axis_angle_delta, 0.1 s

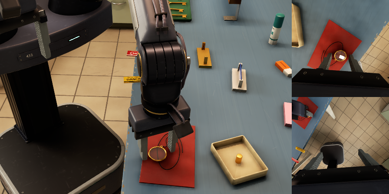R 454 -202 1034, 0 0 -100, 0 -100 0, 110. L 627 -14 821, 0 0 -100, -34 -94 0, 52. Camera 981 -347 1396, -57 48 -66, 64 77 1

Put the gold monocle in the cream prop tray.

right position: 0.0 0.0 0.0; rotation: -0.55 -0.83 -0.07 0.1
left position: 0.0 0.0 -0.6
